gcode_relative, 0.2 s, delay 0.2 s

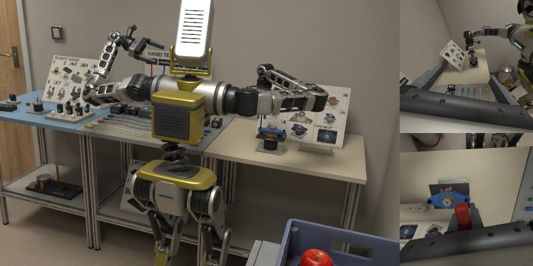R 403 -209 158, 0 -1 -100, -21 98 -1, 17. L 340 291 404, 19 -94 -28, -90 -6 -43, 110. Base. Camera -1310 -551 704, 88 33 -35, 36 -93 3

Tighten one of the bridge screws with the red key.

T1 G91 G1 X0.0 Y0.4 Z-0.1 A-0.1 B-0.1 C-23.3 S0.0
